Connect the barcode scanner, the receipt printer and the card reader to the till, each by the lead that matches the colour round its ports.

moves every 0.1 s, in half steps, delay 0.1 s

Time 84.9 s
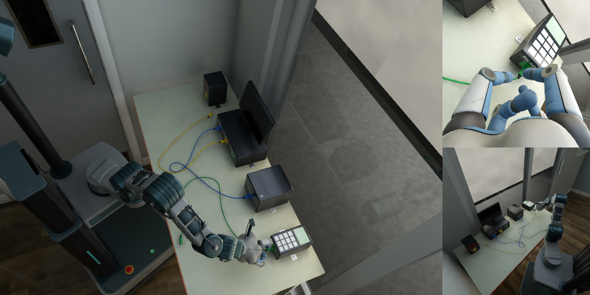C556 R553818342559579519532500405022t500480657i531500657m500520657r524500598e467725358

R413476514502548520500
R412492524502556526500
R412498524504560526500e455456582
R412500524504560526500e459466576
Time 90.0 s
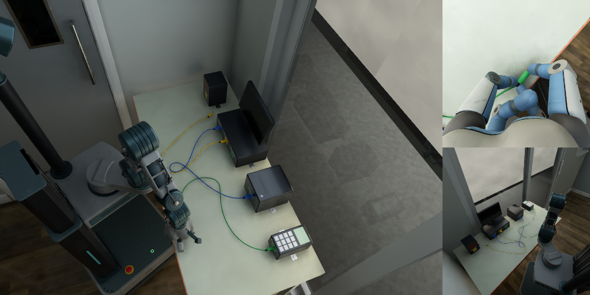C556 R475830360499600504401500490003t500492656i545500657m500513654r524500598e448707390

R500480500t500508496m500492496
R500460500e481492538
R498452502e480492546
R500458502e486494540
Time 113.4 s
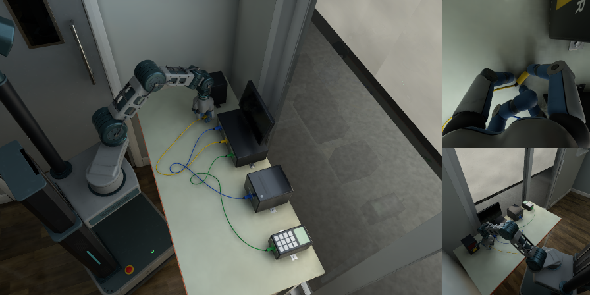C556 R493830514498600497586500449019t500482658i543500657m500520657r524500598e443728482

Rt500508497i505500500m500493496
Rt500508498m500494497
Rt500507498i500500501m500494498
Rt500508497i498500501
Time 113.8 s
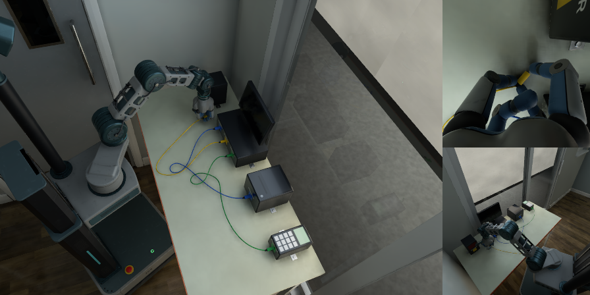C556 R493830514498600497586500449004t500490656i548500657m500514653r524500598e443729482

Rt500509496
Rt500508496i496500500m500494497
Ri494500500m500493496
Rt500506497
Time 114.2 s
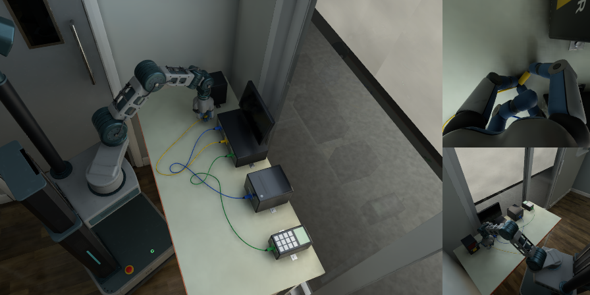C556 R493830514498600497586500449003t500493656i547500658m500515655r524500598e443729482

hold
R498494500i502500500
R494476497i504500499
R487458495
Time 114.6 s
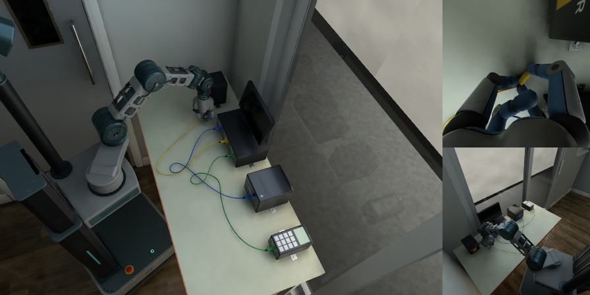C556 R493830514498600497586500449003t500493656i544500658m500515655r524500598e442728482

R486450495i501500500
R490460497
R496480498
R498494498
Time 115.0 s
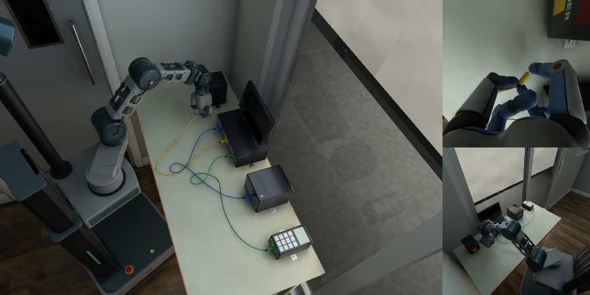C556 R490821513498600497586500449003t500493656i546500657m500515655r524500598e438723480

hold
R500500500
Ri487500501
hold
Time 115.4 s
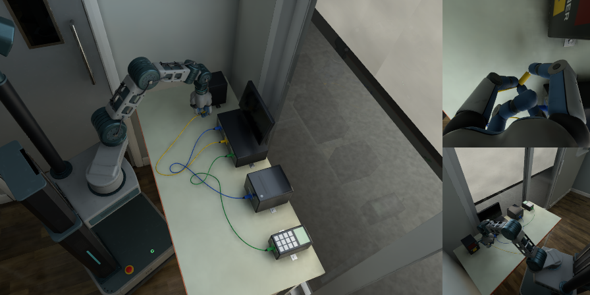C556 R490820513498600497586500449003t500493656i546500658m500515655r524500598e438723479

Ri487500500
Ri484500498
Ri483500497
Ri487500498
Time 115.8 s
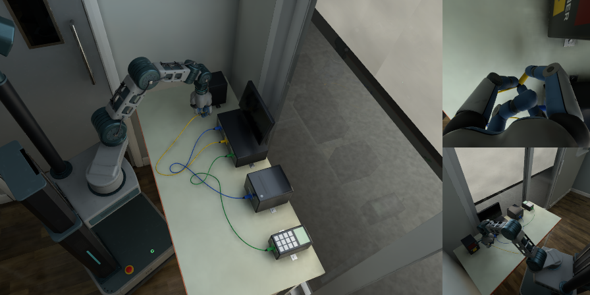C556 R490820513498600496586500449003t500494656i534500659m500515655r524500598e438723479

Ri499500500m500491495
hold
Ri497500499
Ri493500498
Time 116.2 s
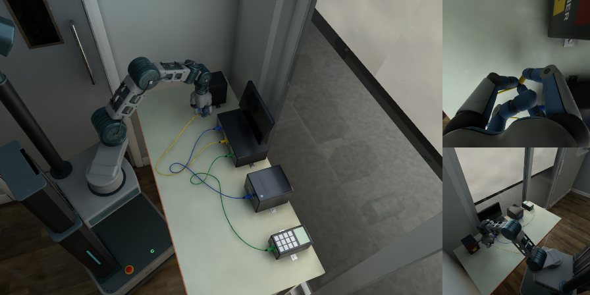C556 R490820513498600497586500449003t500494656i530500659m500515655r524500598e438723479

Ri490500497
Ri489500497
Ri489500497
R494494499
R479478494
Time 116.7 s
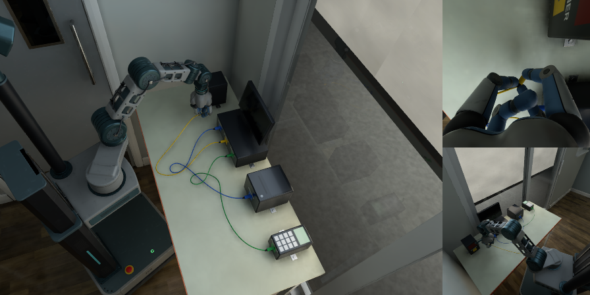C556 R490820513498600497586500449003t500494655i529500659m500515655r524500598e438723479

R464470499503506494500
R454474524514524483500
R452488551522538474500
R458500564525544470500
